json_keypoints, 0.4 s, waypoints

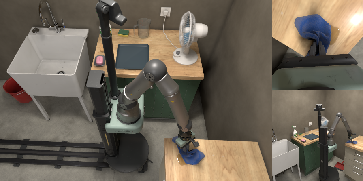R 397 -228 895, 19 -23 -95, -78 -62 0, 9. Base. Camera 121 -674 2068, -3 60 -80, 100 4 0
{"arm": {"points": [374.1, -199.7, 1009.6, 407.8, -218.8, 895.1, 385.5, -236.5, 895.0]}, "base": [0.0, 0.0, 0.000]}

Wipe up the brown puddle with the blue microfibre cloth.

{"arm": {"points": [373.9, -260.9, 1004.5, 406.1, -281.0, 889.9, 386.1, -296.7, 889.9]}}
